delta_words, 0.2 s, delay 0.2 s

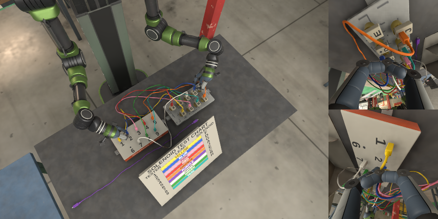R -189 1062 294, 47 88 11, -73 31 61, 0, tips 0 -13 146, 12 -21 98, -12 7 143. L 194 1054 564, -38 89 -26, 13 -23 -96, 0, tips 0 11 145, 12 22 98, -12 -9 143. Base. Camera 1979, 1 93 38, 100 -1 0

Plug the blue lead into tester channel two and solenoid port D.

R down 13 away 1 tipnear 1 tipright 1 open 1t500512496i500500501m500484491 L left 1 down 11 near 1 tipaway 1 tipleft 1 open 1t500485493i500500499m500519490
